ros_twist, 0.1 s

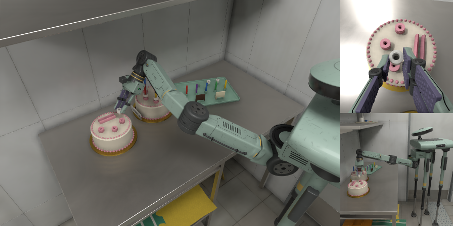R 887 197 166, 9 65 -75, 99 -13 0, 21. Base. Camera 174 712 897, 48 -57 -67, -77 -64 0

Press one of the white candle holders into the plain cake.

twist: {linear: {x: 0.004, y: 0.000, z: -0.006}, angular: {x: 0.00, y: 0.00, z: 0.00}}
gripper: {position: 0.000}
cmd_vel: {linear: {x: 0.000, y: 0.000}, angular: {z: 0.00}}
